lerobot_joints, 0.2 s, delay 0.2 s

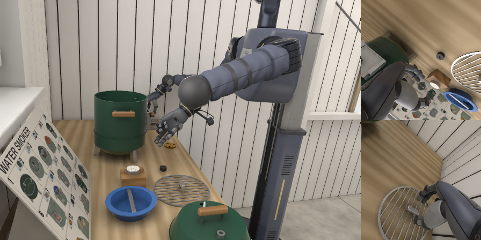R joints -1 56 -9 100 54 -51 2, 492 -405 812, 0 1 -100, 98 20 0, 34, tips 15 22 124, 23 72 125, 6 72 125, -10 40 66, -21 39 60. L joints 70 24 -111 123 22 -108 14, 425 145 882, 47 80 -36, -51 58 64, 44, tips 15 -17 124, 24 -76 125, 7 -76 125, -10 -40 66, -22 -39 60. Torso joints 718. Base. Camera 474 1062 1251, -11 -95 -30, -99 9 8
{"right_j1.pos": -0.6, "right_j2.pos": 56.0, "right_j3.pos": -8.9, "right_j4.pos": 100.1, "right_j5.pos": 53.8, "right_j6.pos": -50.6, "right_j7.pos": 2.4, "right_grip.pos": 36, "right_thumb_x.pos": 14.8, "right_thumb_y.pos": 22.4, "right_thumb_z.pos": 124.4, "right_index_x.pos": 23.3, "right_index_y.pos": 71.6, "right_index_z.pos": 125.4, "right_middle_x.pos": 5.8, "right_middle_y.pos": 71.6, "right_middle_z.pos": 125.1, "right_ring_x.pos": -9.8, "right_ring_y.pos": 40.3, "right_ring_z.pos": 65.9, "right_little_x.pos": -21.5, "right_little_y.pos": 39.2, "right_little_z.pos": 59.8, "left_j1.pos": 70.3, "left_j2.pos": 23.7, "left_j3.pos": -110.7, "left_j4.pos": 123.0, "left_j5.pos": 21.5, "left_j6.pos": -108.3, "left_j7.pos": 14.5, "left_grip.pos": 46, "left_thumb_x.pos": 15.4, "left_thumb_y.pos": -17.0, "left_thumb_z.pos": 124.4, "left_index_x.pos": 23.8, "left_index_y.pos": -76.0, "left_index_z.pos": 125.2, "left_middle_x.pos": 6.6, "left_middle_y.pos": -76.4, "left_middle_z.pos": 125.2, "left_ring_x.pos": -9.7, "left_ring_y.pos": -40.2, "left_ring_z.pos": 65.9, "left_little_x.pos": -21.6, "left_little_y.pos": -38.9, "left_little_z.pos": 59.7, "t1.pos": 717.7, "forward.pos": 0.0, "left.pos": 0.0, "turn_left.pos": 0.0}

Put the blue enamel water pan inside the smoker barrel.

{"right_j1.pos": -0.6, "right_j2.pos": 56.0, "right_j3.pos": -8.9, "right_j4.pos": 100.2, "right_j5.pos": 53.7, "right_j6.pos": -50.7, "right_j7.pos": 2.5, "right_grip.pos": 36, "right_thumb_x.pos": 14.6, "right_thumb_y.pos": 21.8, "right_thumb_z.pos": 124.4, "right_index_x.pos": 23.3, "right_index_y.pos": 71.7, "right_index_z.pos": 125.4, "right_middle_x.pos": 5.8, "right_middle_y.pos": 71.8, "right_middle_z.pos": 125.1, "right_ring_x.pos": -9.9, "right_ring_y.pos": 39.7, "right_ring_z.pos": 65.7, "right_little_x.pos": -20.5, "right_little_y.pos": 39.2, "right_little_z.pos": 59.4, "left_j1.pos": 67.7, "left_j2.pos": 41.9, "left_j3.pos": -103.5, "left_j4.pos": 123.5, "left_j5.pos": 19.4, "left_j6.pos": -94.8, "left_j7.pos": 30.6, "left_grip.pos": 46, "left_thumb_x.pos": 15.5, "left_thumb_y.pos": -17.7, "left_thumb_z.pos": 124.4, "left_index_x.pos": 23.6, "left_index_y.pos": -76.5, "left_index_z.pos": 125.1, "left_middle_x.pos": 6.6, "left_middle_y.pos": -76.2, "left_middle_z.pos": 125.2, "left_ring_x.pos": -9.8, "left_ring_y.pos": -40.3, "left_ring_z.pos": 65.9, "left_little_x.pos": -21.5, "left_little_y.pos": -38.8, "left_little_z.pos": 59.7, "t1.pos": 716.9, "forward.pos": 0.0, "left.pos": 0.0, "turn_left.pos": 0.0}
